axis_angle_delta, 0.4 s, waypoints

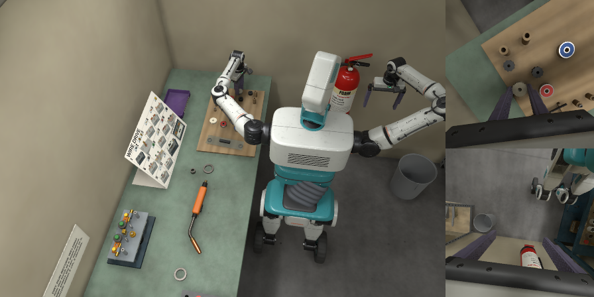R 382 -336 219, 0 0 -100, 0 100 0, 128. L 581 405 31, -1 0 -100, -93 36 1, 40. Base. Camera -916 107 1600, 55 17 -82, 18 -98 -7

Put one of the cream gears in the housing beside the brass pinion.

left position: 0.0 0.0 1.3; gripper: 3.0
base: 0.0 0.0 0.0
